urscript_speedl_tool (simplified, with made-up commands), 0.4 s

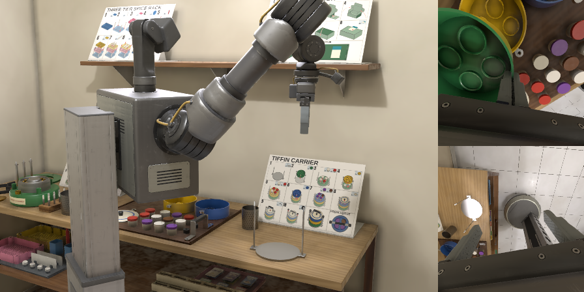R 236 200 1328, 0 100 0, -20 0 -98, 110. L -242 553 2084, 0 100 1, 7 1 -100, 2. Camera 715, 0 19 98, 100 0 0

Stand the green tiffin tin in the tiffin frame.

right: speedl(in_tool([0.000, 0.000, 0.000, 0.00, 0.00, 0.00]), a=5)
right: rq_move(0)
left: speedl(in_tool([0.144, 0.184, -0.043, -0.01, -0.01, 0.49]), a=5)
left: rq_move(255)
